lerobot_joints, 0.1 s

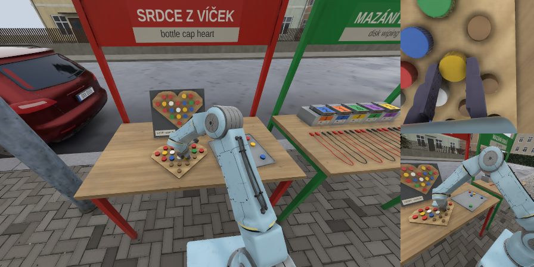R joints -10 46 25 97 -69 57 -82, 590 194 35, 24 -26 -94, -71 -70 1, 30. Torso joints 509. Base. Camera 26 176 659, 78 -8 -62, -10 -100 0
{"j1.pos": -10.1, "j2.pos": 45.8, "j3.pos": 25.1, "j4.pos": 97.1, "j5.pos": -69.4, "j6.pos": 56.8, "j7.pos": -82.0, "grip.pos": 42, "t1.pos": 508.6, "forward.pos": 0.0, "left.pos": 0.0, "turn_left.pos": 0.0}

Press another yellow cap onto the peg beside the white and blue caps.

{"j1.pos": -10.5, "j2.pos": 47.2, "j3.pos": 24.6, "j4.pos": 97.0, "j5.pos": -70.0, "j6.pos": 55.7, "j7.pos": -80.7, "grip.pos": 2, "t1.pos": 508.5, "forward.pos": 0.0, "left.pos": 0.0, "turn_left.pos": 0.0}
